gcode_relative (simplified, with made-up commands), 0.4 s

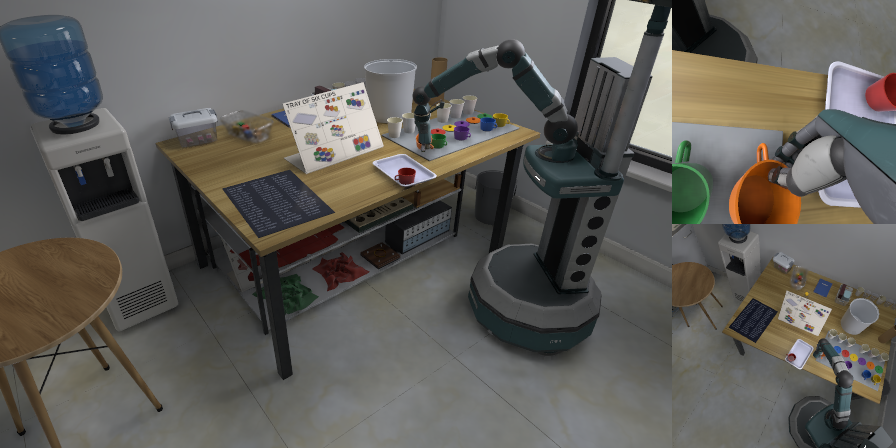R 512 -241 802, -11 -58 -81, 4 81 -58, 0, tips 16 41 124, 22 53 125, 5 53 125. Base. Camera 919 1623 1678, 0 -83 -56, -100 3 -4

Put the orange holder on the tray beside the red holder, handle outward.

G91 G1 X13.1 Y11.1 Z64.1 A-1.0 B-1.9 C-6.7 S0.0
